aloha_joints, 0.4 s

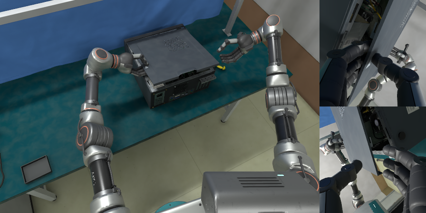R joints 72 31 -15 43 89 -109 122, 723 -375 991, 9 85 -52, -32 -47 -82, 34, tips 0 -27 145, 23 25 146, 0 25 147, -23 25 147. L joints 73 7 -46 25 -74 78 -53, 766 4 970, 5 -87 -49, 50 -40 77, 0, tips 0 6 143, 23 -5 145, 0 -9 146, -23 -14 148. Torso joints 612. Base. Camera 103 187 1786, 46 -19 -87, -30 -95 5
[1.282, 0.118, -0.805, 0.440, -1.299, 1.357, -0.933, 0.00, 0.000, 0.006, 0.143, 0.023, -0.005, 0.145, 0.000, -0.009, 0.146, -0.023, -0.014, 0.148, 1.256, 0.546, -0.267, 0.752, 1.561, -1.900, 2.135, 0.27, 0.000, -0.027, 0.145, 0.023, 0.025, 0.146, 0.000, 0.025, 0.147, -0.023, 0.025, 0.147, 0.612, 0.000, 0.000, 0.000]

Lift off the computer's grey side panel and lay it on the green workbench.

[1.284, 0.118, -0.805, 0.433, -1.297, 1.364, -0.923, 0.00, 0.000, -0.015, 0.130, 0.023, 0.000, 0.143, 0.000, 0.007, 0.139, -0.023, 0.013, 0.133, 1.282, 0.531, -0.284, 0.706, 1.544, -1.901, 2.104, 0.27, 0.000, -0.027, 0.145, 0.023, 0.025, 0.147, 0.000, 0.025, 0.146, -0.023, 0.025, 0.147, 0.612, 0.000, 0.000, 0.000]
